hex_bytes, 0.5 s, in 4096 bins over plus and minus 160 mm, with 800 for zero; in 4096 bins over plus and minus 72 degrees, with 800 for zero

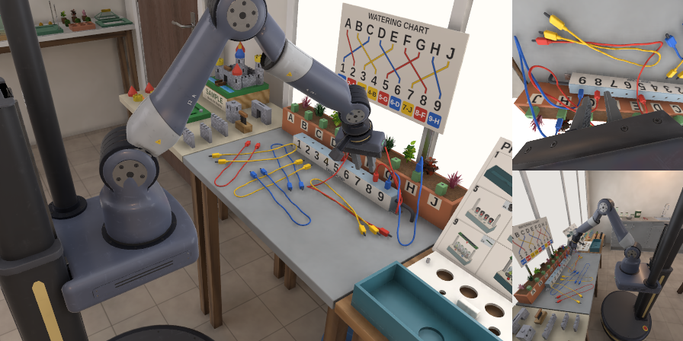R 290 586 974, 32 89 31, -84 12 53, 26. Base. Camera 1532, 1 53 85, 100 -1 0

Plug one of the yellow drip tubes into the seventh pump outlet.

9E77F277D7FBABF5C2C3D800800800
